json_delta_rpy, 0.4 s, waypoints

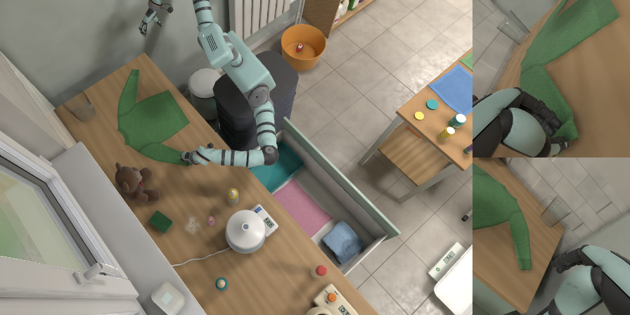R 369 -383 475, 0 0 -100, 100 0 0, 81, tips 13 -10 103, 18 89 104, 3 90 105. L 574 245 270, 0 0 -100, -58 82 0, 11, tips 13 -27 104, 18 -51 105, 4 -50 105. Base. Camera 732 912 1883, -20 -32 -93, -82 57 -1

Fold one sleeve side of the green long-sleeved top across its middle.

{"right": {"position": {"x": 0.4, "y": 0.2, "z": -0.1}, "rotation": {"roll": -0.1, "pitch": 0.1, "yaw": 0.0}}, "left": {"position": {"x": 2.3, "y": -2.6, "z": -2.5}, "rotation": {"roll": 0.1, "pitch": 0.2, "yaw": 0.0}, "grip": 0.01, "thumb": {"thumb_x": 0.0, "thumb_y": -7.0, "thumb_z": 0.1}, "index": {"index_x": 0.0, "index_y": 6.4, "index_z": 0.0}, "middle": {"middle_x": 0.0, "middle_y": 6.3, "middle_z": 0.0}}, "base": {"forward": 0.1, "left": 0.0, "turn_left": 0.0}}
